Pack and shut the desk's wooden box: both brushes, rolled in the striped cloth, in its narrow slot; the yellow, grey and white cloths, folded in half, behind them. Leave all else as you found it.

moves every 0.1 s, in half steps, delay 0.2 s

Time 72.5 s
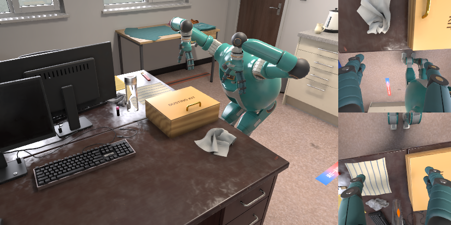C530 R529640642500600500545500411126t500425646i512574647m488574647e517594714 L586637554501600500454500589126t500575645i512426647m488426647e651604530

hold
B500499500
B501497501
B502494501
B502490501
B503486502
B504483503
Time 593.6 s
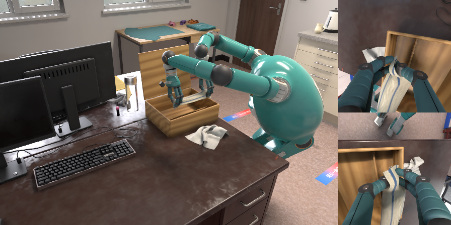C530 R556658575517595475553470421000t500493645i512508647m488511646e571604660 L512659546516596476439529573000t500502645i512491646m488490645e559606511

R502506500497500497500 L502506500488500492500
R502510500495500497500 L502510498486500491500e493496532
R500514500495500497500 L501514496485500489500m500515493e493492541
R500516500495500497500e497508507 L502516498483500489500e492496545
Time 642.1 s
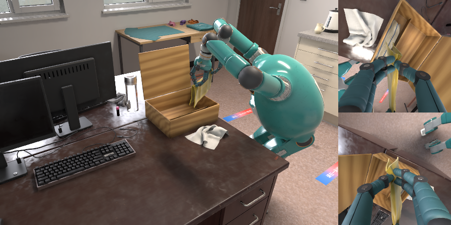C530 R566636604481598511584522451000t500490646i512505647m488505646e585587671 L540636559482598511416478549000t500507645i512493647m488495646e583598488

hold
hold
hold
hold
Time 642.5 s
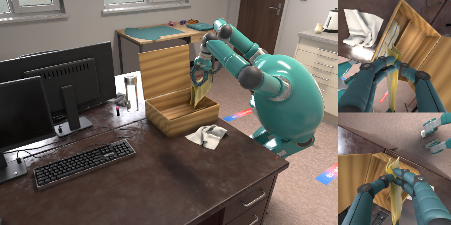C530 R566636604481598511584522451000t500490646i512505647m488505646e585587671 L540636559481598511416478549000t500507645i512493647m488495646e583598488

hold
hold
hold
hold
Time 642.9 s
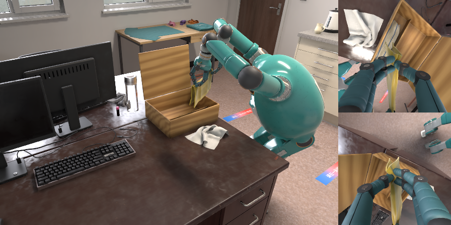C530 R566636604481598511584522451000t500490646i512505647m488505646e585587671 L540636559481598511416478549000t500507645i512493647m488495646e583598488

hold
hold
hold
hold
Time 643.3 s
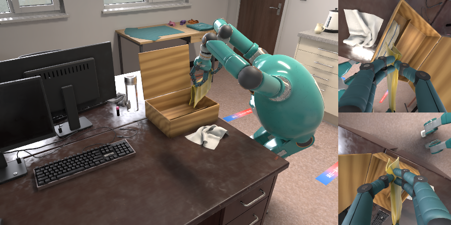C530 R566636604481598511584522451000t500490646i512505647m488505646e585587671 L540636559481598511416478549000t500507645i512493647m488495646e583598488

hold
hold
R500500498 L498500500
R492500494500504500500 L485500499500504500500
R484500485500508500500 L469500499500508500500
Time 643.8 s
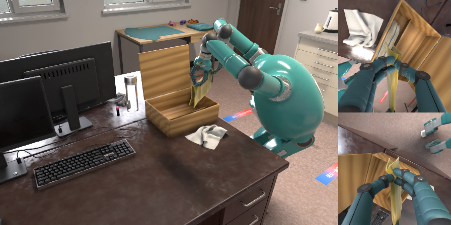C530 R566636604481598511584522451000t500490646i512505647m488505646e585587671 L540636559481598511416478549000t500507645i512493647m488495646e583598488

R474500475498512498500 L451500499498512498500
R466500469498516498500 L434502499498514498500
R459502464498520498500 L422502499498518498500
R456504461498522498500 L418500498498522498500
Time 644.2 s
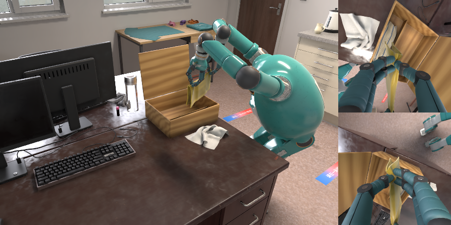C530 R563636601483598511582521446000t500490646i512505647m488504646e584587667 L533636559483598512418479554000t500507645i512493647m488495646e580599490

R461504462498522498500 L424502499498524498500
R466502467498522498500 L432504499496524499500e472502541
R471502474498524498500 L444502498496524501500
R477504479498524498500 L455502500498524500500
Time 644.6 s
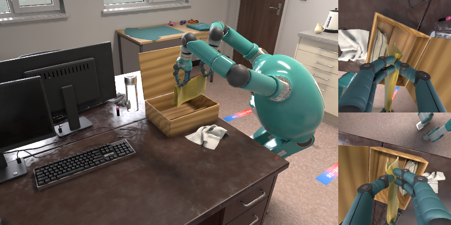C530 R554636592487598512572518434000t500490646i512505647m488505646e581589656 L516636558487598513427482566000t500507645i512493647m488495646e572601498

R484504485498522498500e501500477 L467504499498524498500
R490508490498522498500e501502487 L479506499498522498500t500481490
R495522495500514500500e496508493 L492520500498512502500
R500542498504506499500e493514497 L498540500499504506500
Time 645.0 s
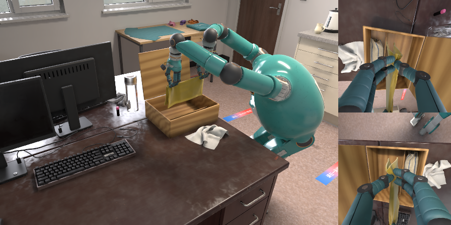C530 R549637588491599513560516422000t500490646i512505647m488505646e580590648 L506637558491599513441484579000t500507645i512493647m488495646e567601506

R500558500504502499500 L500558498499500506500
R500568500504500499500 L500570498501498506500
R502570500504500499500 L500570498
R503564497504500499500 L502562498501500504500
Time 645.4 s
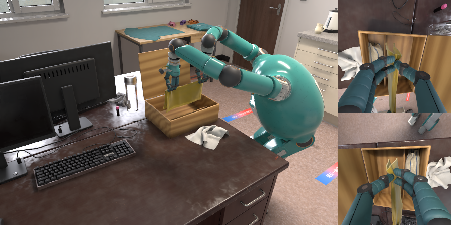C530 R548645587492599515554517418000t500490646i512505647m488505646e579594647 L505645558489599513446483582000t500507645i512493647m488495646e567605504

R503554497504500499500e492518492 L501554496501500504500
R503544495 L503546495501500504500
R503534497502500500500 L503534495
R503524497 L501522496
